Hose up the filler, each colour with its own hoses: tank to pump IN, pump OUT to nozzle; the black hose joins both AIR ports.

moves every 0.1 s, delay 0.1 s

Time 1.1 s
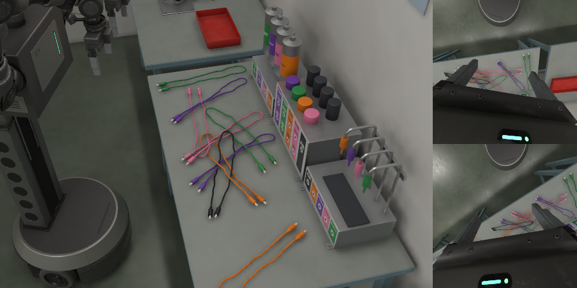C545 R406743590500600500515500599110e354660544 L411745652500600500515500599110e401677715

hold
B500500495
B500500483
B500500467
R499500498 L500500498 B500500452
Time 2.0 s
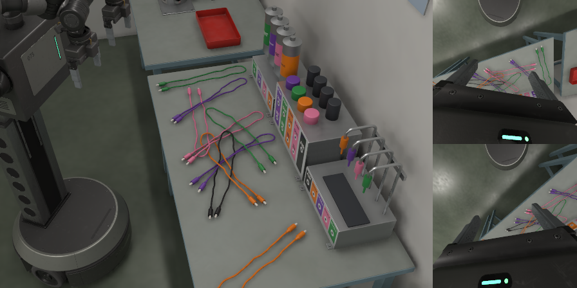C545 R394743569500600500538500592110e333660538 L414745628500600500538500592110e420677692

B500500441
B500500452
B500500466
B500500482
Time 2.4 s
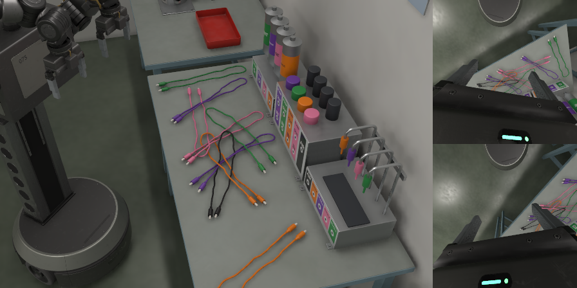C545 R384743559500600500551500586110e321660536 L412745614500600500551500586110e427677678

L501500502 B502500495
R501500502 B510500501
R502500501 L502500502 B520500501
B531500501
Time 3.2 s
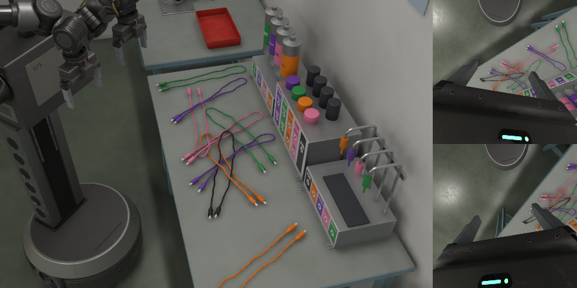C545 R402743547500600500553500585110e334660527 L431745602500600500553500585110e444677665

B563500500
B566500500
B567500500
L500500499 B565500500
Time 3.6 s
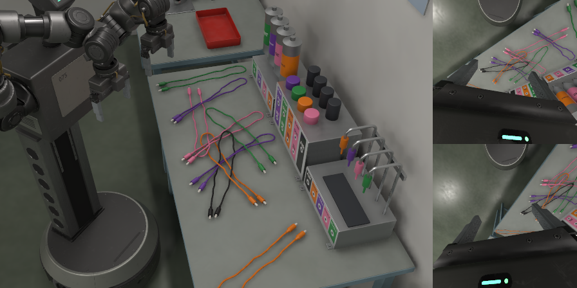C545 R429743530500600500553500585110e364660508 L458745585500600500553500585110e474677647

B561500500
B556500500
B551500500
B543500500
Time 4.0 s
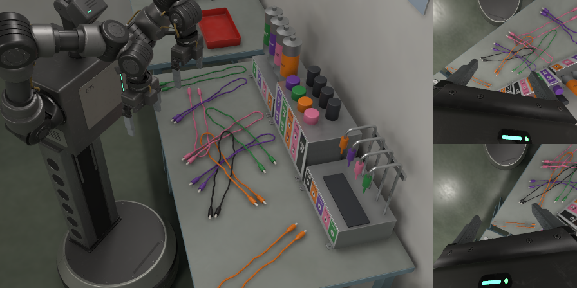C545 R449743518500600500553500585110e380660497 L478745573500600500553500585110e491677636

B534500500
B524500500
B514500500
B504500502
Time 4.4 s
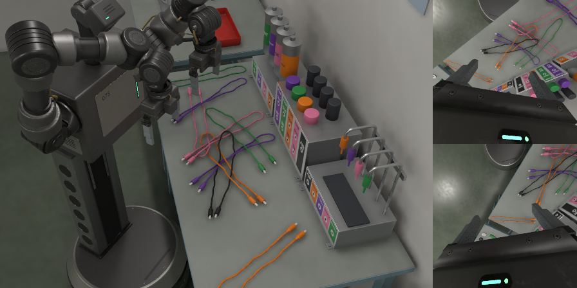C545 R461743510500600500553500585110e394660489 L490745565500600500553500585110e504677628

B499500508
B499500519
B500500532
L503501501 B500500543
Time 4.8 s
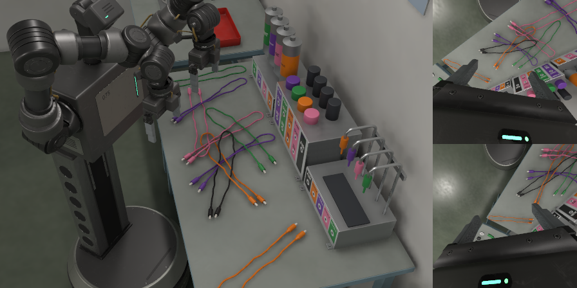C545 R462743513500600500549500587110e397660489 L489745569500600500549500587110e504677630

R503501501 B501500551
B501500559
R499499502 B500500567
B499500572
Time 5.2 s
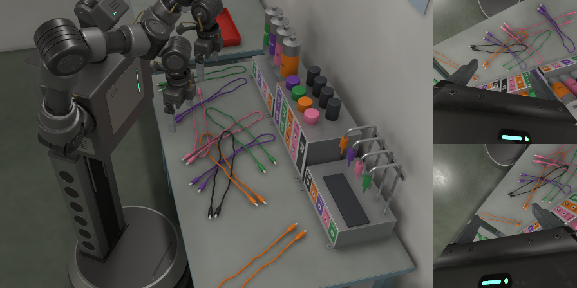C545 R474743525500600500534500594110e411660490 L491745585500600500534500594110e495677647

B500500574
B500500577
B500500577
B500500575
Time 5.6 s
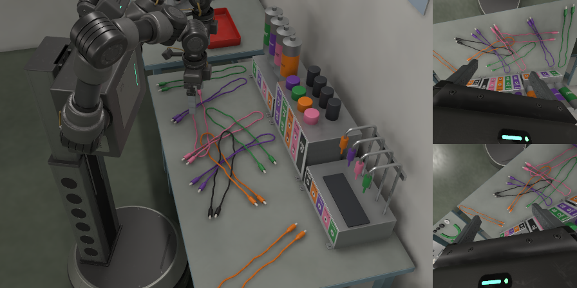C545 R484743545500600500512500599110e431660497 L487745608500600500512500599110e477677668

B500500572
B500500567
B500500559
B500500552
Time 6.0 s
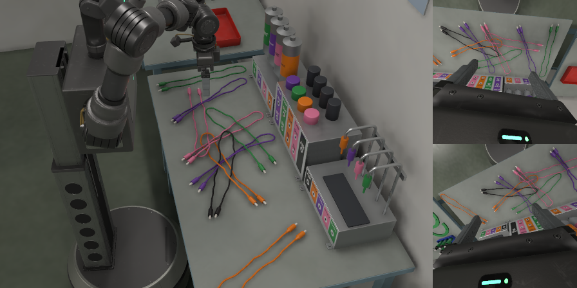C545 R489743566500600500490500600110e449660507 L479745627500600500490500600110e456677684

B500500542
B500500532
B500500521
R500500498 B500500509
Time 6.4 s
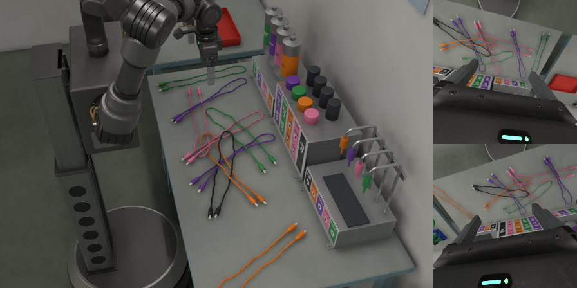C545 R490743577500600500479500598110e458660515 L472745637500600500479500598110e442677692

L501500498
hold
hold
hold
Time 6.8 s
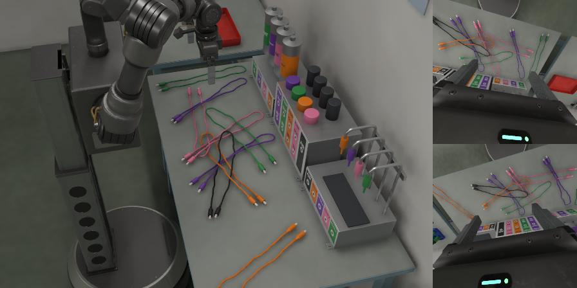C545 R490743577500600500478500597110e459660516 L472745637500600500478500597110e440677692

hold
hold
R500496500e500496500 L500496500e500496500
R500488499e500488500 L500488499e500488500
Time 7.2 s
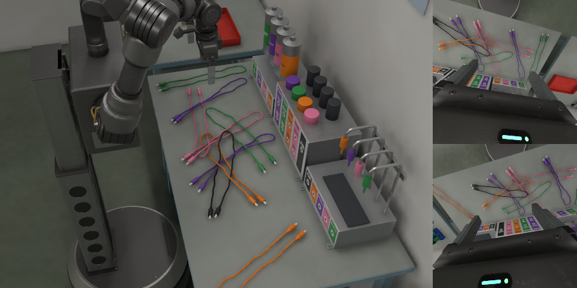C545 R490743577500600500478500598110e459660516 L472745637500600500478500598110e440677692

R500480499e500480500 L500480499e500480500
R499476500e500477500 L499476500e500476500
R499476500e500477500 L499476500e500477500
R500480500e501479500 L500480500e501480501
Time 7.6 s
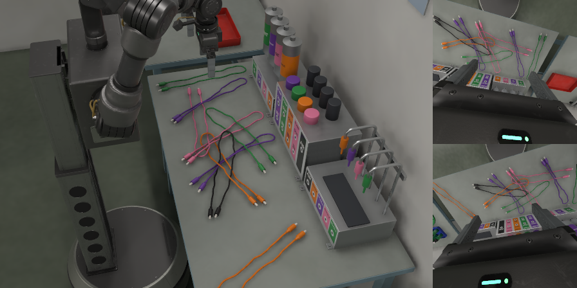C545 R490734577500600500478500598110e459651516 L472736637500600500478500598110e440668692

R501488500e501487500 L500489500e501487501
hold
hold
L501499500
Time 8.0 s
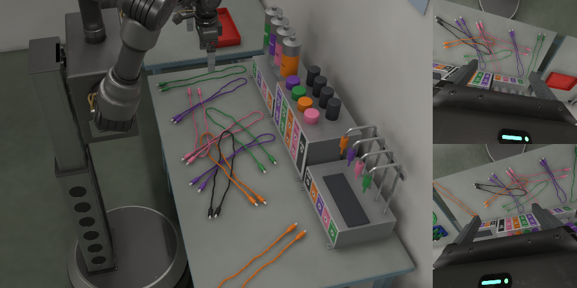C545 R490731577500600500478500598110e459648516 L472733637500600500478500598110e440665692

hold
R499500500
L499502500500500500460
L499509501500499501460e499501502
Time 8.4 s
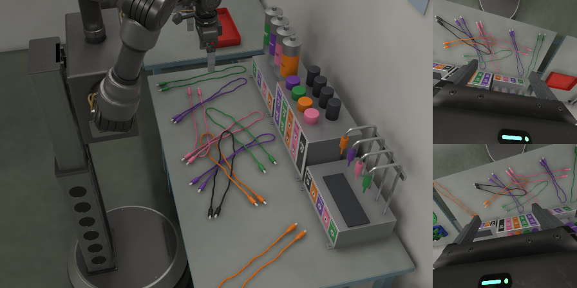C545 R490731577500600500478500598110e459648516 L472733637500600500478500597110e440665692

L498520502499497503460e499502504
L497536504498494505460e504507508
L495551505498492507460e516519513
L494561506497490508460e527532517
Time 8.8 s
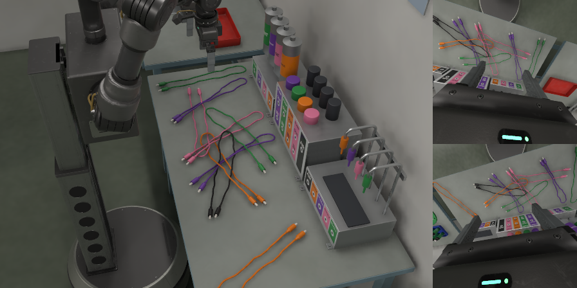C545 R490731577500600500478500598110e459648516 L471744638495600499472500596072e441666694

L494566506496490509469e534544520
L494567506496490509500e535551521
L494567507496490508500e531553519
L493566506496490508500e526553518
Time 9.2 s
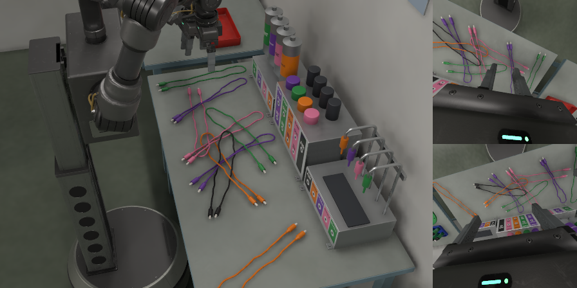C545 R490731577500600500478500598110e459648516 L469770640483598493459500591034e453682701

L492566506496490508500e521553518
L493567506495489508500
L494566506495489507500
L494566507495490507500
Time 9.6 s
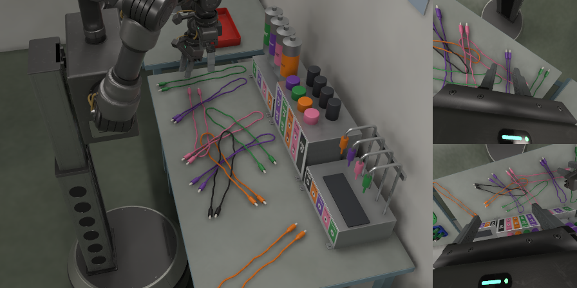C545 R490731577500600500478500598110e459648516 L466797643474595483446500584034e463704707

L493566507495490507500e502557515
L493566507494490507500e497555514
L494563506494490506500
L495555505495491505500
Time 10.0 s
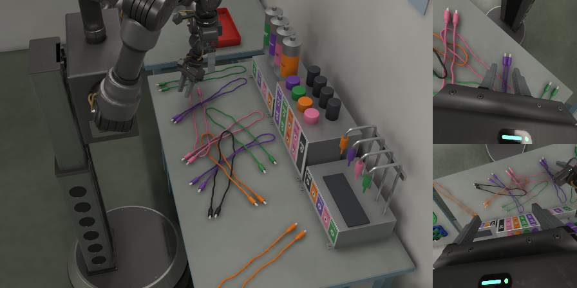C545 R490731577500600500478500598110e459648516 L463827646466589471434500575034e464734715

L496544504496493504500
L497530503497495502500
L498518502499497501500
L499507500
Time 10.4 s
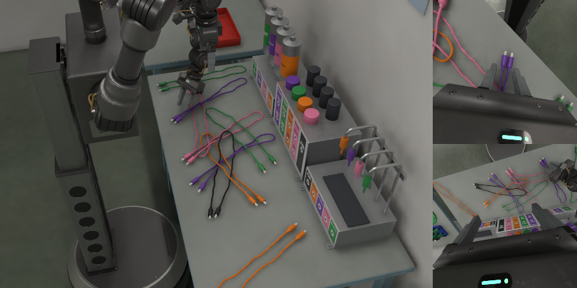C545 R490731577500600500478500598110e459648516 L462840647465587464429500570034e462744716

hold
hold
hold
L502502500499500500493
L504506501499499500500
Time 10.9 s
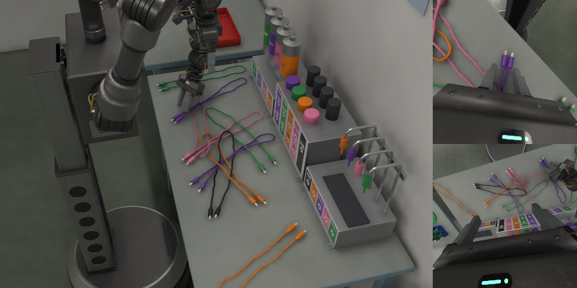C545 R490731577500600500478500598110e459648516 L462841647465587464428500570034e461746717

L507511501
L509515501500499500500
L507518499500499500500
L503519498
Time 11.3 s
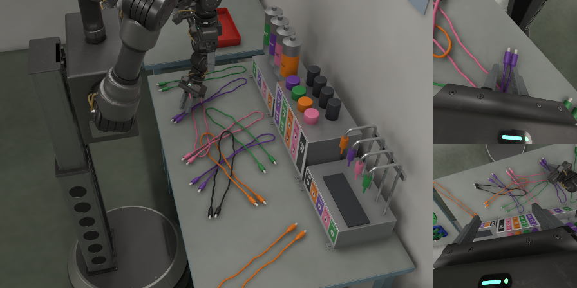C545 R490731577500600500478500598110e459648516 L464845647465586463428500569027e462748716

L500516496
L497512496
L497508497
L497506498
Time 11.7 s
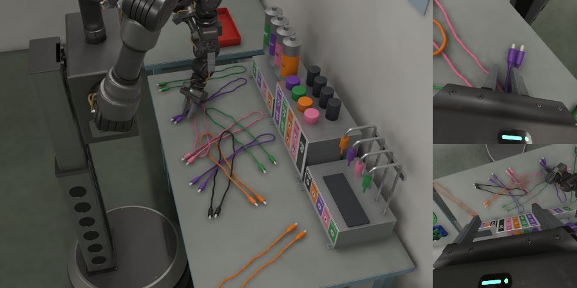C545 R490731577500600500478500598110e459648516 L465851646466586463427500568027e463753713

L495504501
L492503503500499500500
L489504501
L487504497
